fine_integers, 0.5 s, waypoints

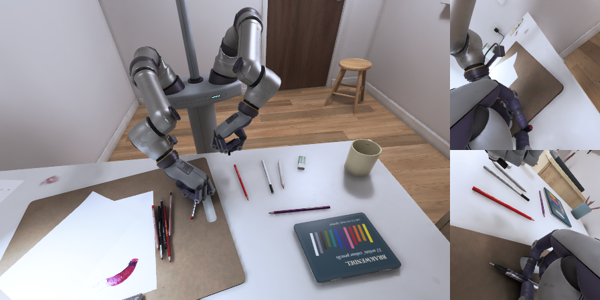R 746 -116 -3, 14 -9 -99, 54 84 0, 0, tips 17 41 113, 24 58 113, 6 33 87, -11 29 77. L 653 18 67, 19 -5 -98, -3 100 -5, 0, tips 17 -41 113, 24 -59 114, 6 -32 79, -11 -28 71. Camera 1182 -85 542, -75 13 -64, 24 97 -9
74612,-11622,-307,8348,28647,-718,0,1684,4067,11320,2375,5841,11334,550,3266,8748,-1093,2851,7723,65290,1810,6714,-544,29505,-760,0,1704,-4096,11324,2373,-5850,11407,550,-3187,7880,-1100,-2784,7098

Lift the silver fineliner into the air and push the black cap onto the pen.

73489,-11305,-569,8560,29127,-769,53,1717,4220,11194,2382,5714,11329,550,3258,8748,-1089,2849,7707,65290,1801,6716,-544,29503,-758,0,1708,-4489,11018,2372,-5610,11328,550,-3185,7862,-1097,-2826,7144
